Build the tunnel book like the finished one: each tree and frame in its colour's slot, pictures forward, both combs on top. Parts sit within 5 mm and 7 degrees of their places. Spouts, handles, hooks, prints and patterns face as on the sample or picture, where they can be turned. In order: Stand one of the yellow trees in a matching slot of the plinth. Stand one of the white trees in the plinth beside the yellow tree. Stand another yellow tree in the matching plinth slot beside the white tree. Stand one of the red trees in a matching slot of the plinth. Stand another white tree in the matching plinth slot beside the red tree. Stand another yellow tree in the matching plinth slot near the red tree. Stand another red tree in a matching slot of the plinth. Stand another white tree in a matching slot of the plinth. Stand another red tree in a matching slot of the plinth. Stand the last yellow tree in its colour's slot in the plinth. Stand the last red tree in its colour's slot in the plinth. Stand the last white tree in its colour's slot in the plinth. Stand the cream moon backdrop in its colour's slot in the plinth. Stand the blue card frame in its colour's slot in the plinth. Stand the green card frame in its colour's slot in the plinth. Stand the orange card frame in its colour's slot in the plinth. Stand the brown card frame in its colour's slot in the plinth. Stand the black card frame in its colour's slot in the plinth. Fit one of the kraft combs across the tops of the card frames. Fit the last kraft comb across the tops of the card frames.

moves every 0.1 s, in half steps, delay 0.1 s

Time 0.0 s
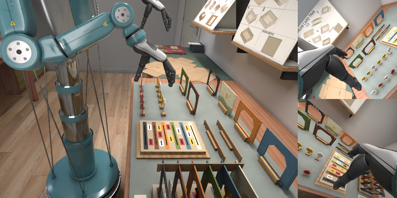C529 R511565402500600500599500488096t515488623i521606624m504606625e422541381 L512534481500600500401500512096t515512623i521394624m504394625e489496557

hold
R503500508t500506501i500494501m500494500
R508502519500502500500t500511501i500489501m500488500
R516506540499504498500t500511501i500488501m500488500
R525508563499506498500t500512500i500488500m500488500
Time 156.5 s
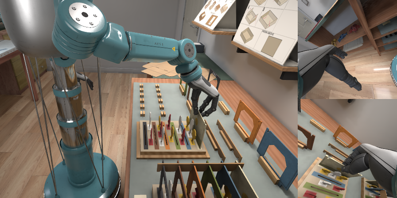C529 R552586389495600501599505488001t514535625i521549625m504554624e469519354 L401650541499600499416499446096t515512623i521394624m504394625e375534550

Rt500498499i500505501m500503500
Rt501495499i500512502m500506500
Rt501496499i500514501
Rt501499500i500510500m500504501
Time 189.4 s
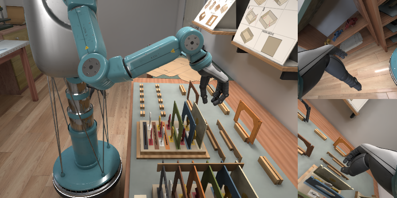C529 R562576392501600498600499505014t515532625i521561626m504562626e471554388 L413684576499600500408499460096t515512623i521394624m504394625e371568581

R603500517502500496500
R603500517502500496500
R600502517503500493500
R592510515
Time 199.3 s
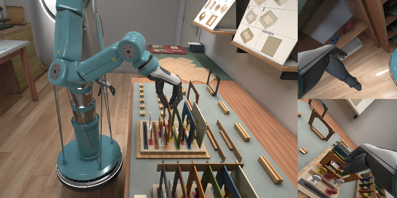C529 R524580388509599494599491507000t515540624i521555625m504555626e436566407 L428684592499600500403499478096t515512623i521394624m504394625e387568605

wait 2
R502502499
R502504499501500502500
R502506499
R500508500
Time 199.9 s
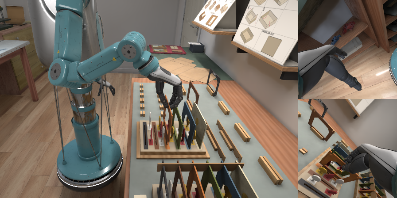C529 R524580388509599494599492507000t515540624i521555625m504555626e436566407 L428684592499600500403499478096t515512623i521394624m504394625e387568605

R500508500
R500506500
R500506500
R498508501
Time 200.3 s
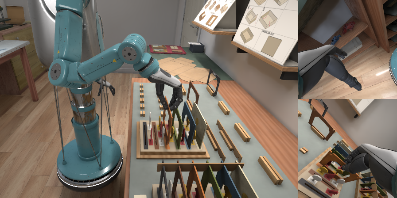C529 R524581388508599494599492507000t515540624i521555625m504555626e436566407 L428684592499600500403499478096t515512623i521394624m504394625e387568605

R500506503
R501504504
R501502504
R500504503
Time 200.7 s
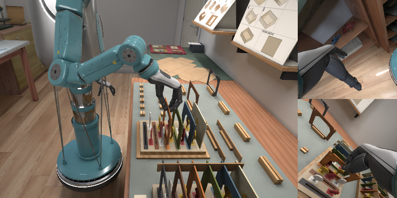C529 R524583388508599494599492507000t515540624i521555625m504555626e436567408 L428684592499600500403499478096t515512623i521394624m504394625e387568605

R499506498504500499500
R500506493507500500500
hold
hold
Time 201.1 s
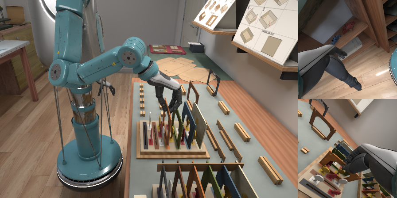C529 R524584388508600497599492507000t515540624i521555625m504555626e436567408 L428684592499600500403499478096t515512623i521394624m504394625e387568605

R500500500
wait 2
R499506498
R500512497503500500500
R500514497
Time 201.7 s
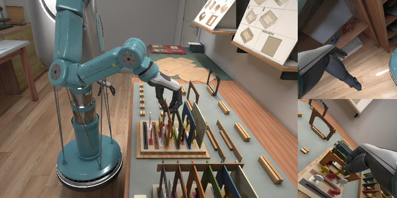C529 R524584388508600497599492507000t515540624i521555625m504555626e436567408 L428684592499600500403499478096t515512623i521394624m504394625e387568605

R500512497503500500500t500503499
Rt500501500i500499500m500499500
Rt500499500i500501500m500501500
Rt500499500i500502500m500502500
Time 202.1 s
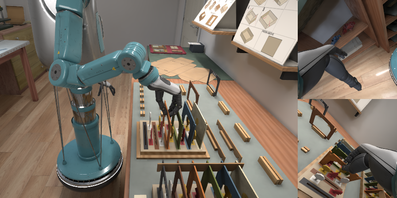C529 R524587387508600499599492507000t515540625i521555625m504555626e436567409 L428684592499600500403499478096t515512623i521394624m504394625e387568605

Rt500498500i500502500m500503500
Rt500497500i500503500m500503500
Rt500494500i500506500m500505500
Rt500494500i500504500
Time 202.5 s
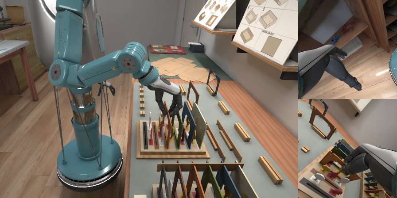C529 R524586387508600499599492507005t515538625i521557626m504558626e436567409 L428684592499600500403499478096t515512623i521394624m504394625e387568605

hold
hold
R500498500
R500488500t501500500
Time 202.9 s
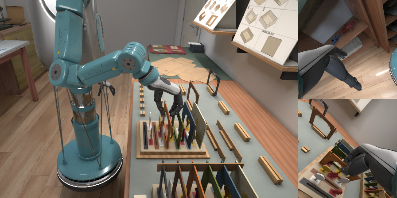C529 R524586387508600499599492507014t514532625i521561625m504562626e436567409 L428684592499600500403499478096t515512623i521394624m504394625e387568605

R503476505
R515462524
R530458545e533496501
R545472566e543502511
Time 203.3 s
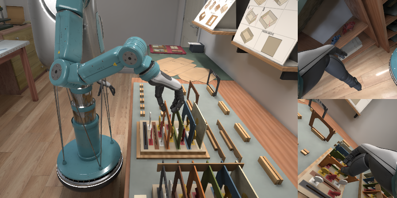C529 R525582389508600499599492507014t515532625i521561625m504562626e437566407 L428684592499600500403499478096t515512623i521394624m504394625e387568605

R554490582501500502500
R557500590
R558500589
R558498589502502499500
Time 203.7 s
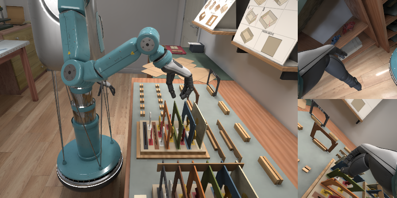C529 R536578405507600500600493507014t515532625i521561625m504562626e447567411 L428684592499600500403499478096t515512623i521394624m504394625e387568605

R558498589
R559500590501500502500
R558502589501500502500
R554502582
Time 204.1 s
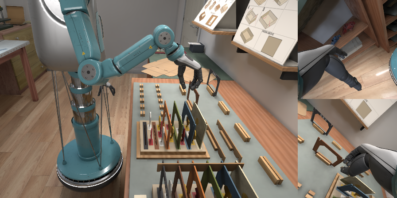C529 R548578425506600500600494506014t515532625i521561625m504562626e459567418 L428684592499600500403499478096t515512623i521394624m504394625e387568605

R545506573
R530512550
R516518526500500500500
R506514508
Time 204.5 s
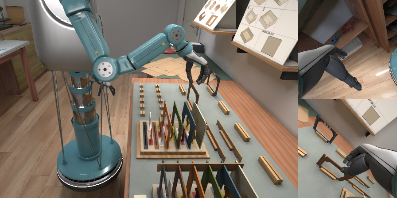C529 R558579440506600500600494506014t515532625i521561625m504562626e469567426 L428684592499600500403499478096t515512623i521394624m504394625e387568605

hold
hold
R500512500
R500526500
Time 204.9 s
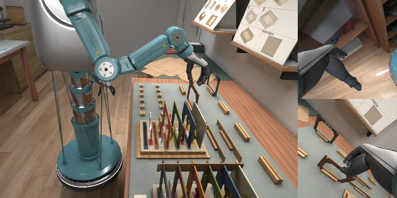C529 R559581441506600500600494505014t515532625i521561625m504562626e469567427 L428684592499600500403499478096t515512623i521394624m504394625e387568605

R500532500
R500530500
R500518500
hold
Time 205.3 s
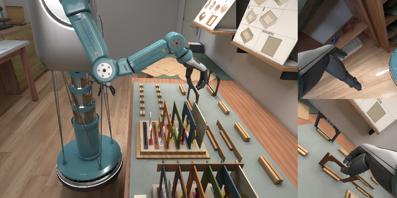C529 R559587441506600500600494505014t515532625i521561625m504562626e467568427 L428684592499600500403499478096t515512623i521394624m504394625e387568605

hold
Rt500504500i500497500m501496500
Rt500506500i500495500m501494500
Rt500506500i500494500
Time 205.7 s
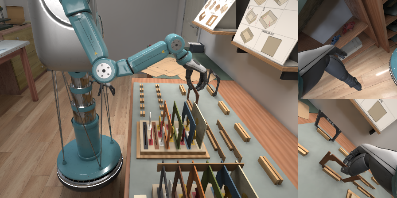C529 R559588441506600500600494506011t515534625i521560626m504560626e466569428 L428684592499600500403499478096t515512623i521394624m504394625e387568605

Rt500506500i500494500m500494500
Rt500505500i500494500m500494500
Rm500497500
Rt500504499i500498499m500500499
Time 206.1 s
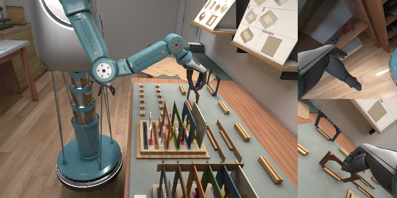C529 R559588441506600500600494506000t515538625i521554626m504554626e466569428 L428684592499600500403499478096t515512623i521394624m504394625e387568605

Rt500504498
hold
R500494500m500499499
R500486500
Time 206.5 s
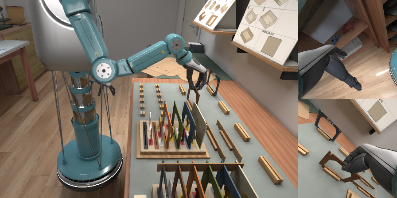C529 R559588441506600500600494506000t515539625i521554626m504555626e466569428 L428684592499600500403499478096t515512623i521394624m504394625e387568605

R500474500
R500466500e513494505
R500470500
R500480500
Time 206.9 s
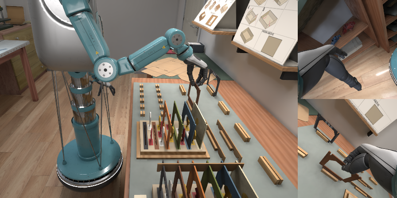C529 R559582441506600500600494505000t515539624i521554626m504555625e468568428 L428684592499600500403499478096t515512623i521394624m504394625e387568605

hold
hold
hold
R501486502
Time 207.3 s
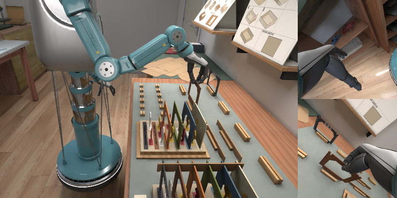C529 R559580441506600500600494505000t515539624i521554626m504555625e469567428 L428684592499600500403499478096t515512623i521394624m504394625e387568605

R501466502
R500438500
R498416497
R491402487
